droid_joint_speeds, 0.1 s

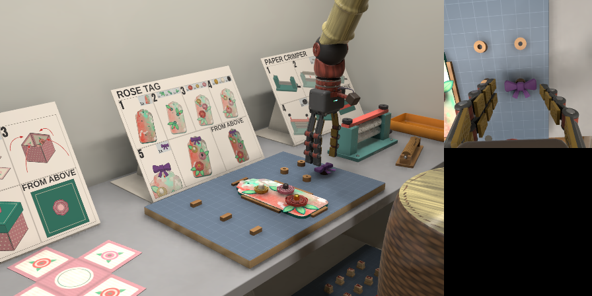R joints 24 24 34 87 2 35 -26, 556 -231 80, 0 2 -100, 1 -100 -2, 74. Torso joints 259. Camera -246 859 582, 70 -63 -34, -67 -74 -1

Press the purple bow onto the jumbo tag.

[0.02, 0.02, 0.01, -0.01, 0.00, -0.02, -0.01, 0.44, 0.000]
